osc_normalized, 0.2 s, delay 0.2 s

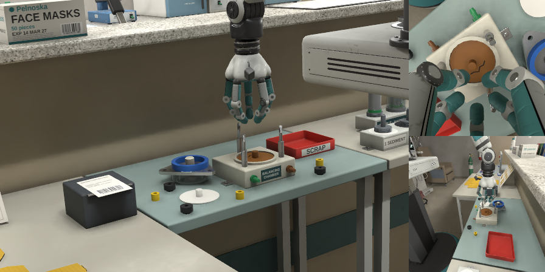R 559 24 153, 0 0 -100, 100 0 0, 33, tips 0 -27 146, 22 -7 147, 14 19 146, -14 19 147, -22 -8 147. Base. Camera -678 972 532, 81 -53 -26, -56 -82 -6

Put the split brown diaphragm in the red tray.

[-0.003, -0.008, -0.019, 0.000, 0.000, 0.000, 0.72, 0.000, 0.007, -0.002, -0.017, 0.006, -0.006, -0.011, -0.014, -0.002, 0.015, -0.015, -0.006, 0.016, 0.008, -0.005, 0.000, 0.000, 0.000]
